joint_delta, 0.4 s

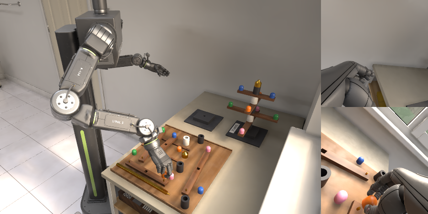R joints -39 50 9 108 7 -55 78, 312 -496 75, 2 -1 -100, 65 -76 2, 15, tips 12 25 104, 21 51 105, 4 54 105, -8 36 47, -18 35 43. L joints -40 14 13 134 21 -36 76, 369 259 201, 61 -61 -51, -63 -76 15, 81, tips 13 10 103, 18 -89 104, 3 -90 105, -11 -90 102, -24 -88 86. Torso joints 877. Base. Camera 257 -1151 742, 5 87 -49, 100 -6 -1

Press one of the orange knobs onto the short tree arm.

R504497495498496500500485t502516495i498491497m500493498r500499500l501499500
